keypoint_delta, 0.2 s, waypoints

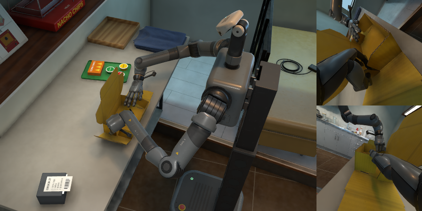R -82 1311 1352, 13 89 -44, -42 -35 -84, 26, tips 57 103 74, 33 140 100, 6 153 101, -22 145 97. L -212 1293 1119, -37 92 8, -21 0 -98, 0, tips 13 -34 107, 24 -47 108, 6 -46 60, -14 -43 56. Base. Camera 2205, 2 70 71, 100 -2 0

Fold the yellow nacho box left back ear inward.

R491511499509499503504497495t501500501i500503496m500500500r500500500 L495512499507502499507502499t508477486i499516485m500500503r500500500 B500500500
